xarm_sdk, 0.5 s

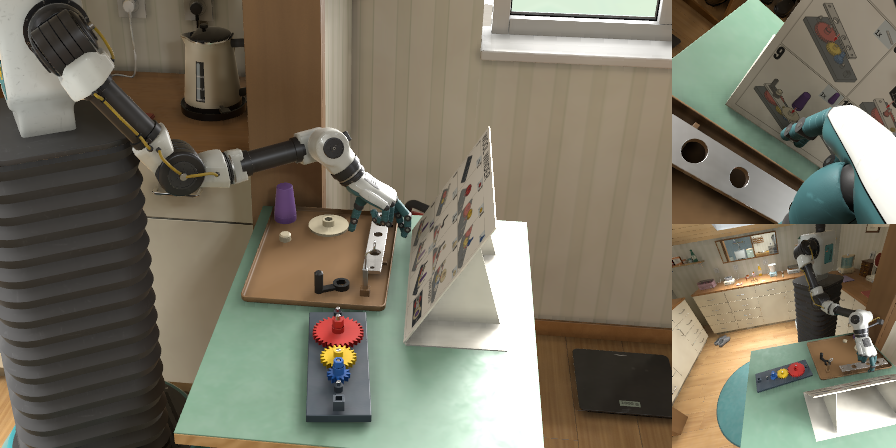R 591 -334 51, 0 0 -100, 86 -51 0, 96, tips 15 -10 124, 23 101 126, 6 103 125, -10 40 66, -22 39 59. Base. Camera -223 -1996 1130, 34 80 -50, 92 -39 0
arm.set_servo_cartesian([591.4, -334.0, 50.9, 179.8, 0.1, 59.2])
arm.set_gripper_position(850)
arm.move_thumb(15.1, -10.1, 123.5)
arm.move_index(23.3, 101.2, 125.8)
arm.move_middle(6.1, 103.1, 125.1)
arm.move_ring(-10.0, 40.4, 66.3)
arm.move_little(-21.7, 39.5, 59.2)
base.move(0.0, 0.0, 0.0)

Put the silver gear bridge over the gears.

arm.set_servo_cartesian([591.2, -333.8, 46.6, 179.7, 0.1, 59.1])
arm.set_gripper_position(433)
arm.move_thumb(15.3, 16.7, 124.4)
arm.move_index(23.3, 78.5, 125.2)
arm.move_middle(6.1, 78.1, 125.1)
arm.move_ring(-10.1, 40.6, 65.4)
arm.move_little(-21.6, 39.6, 59.1)
base.move(0.1, 0.1, 0.0)
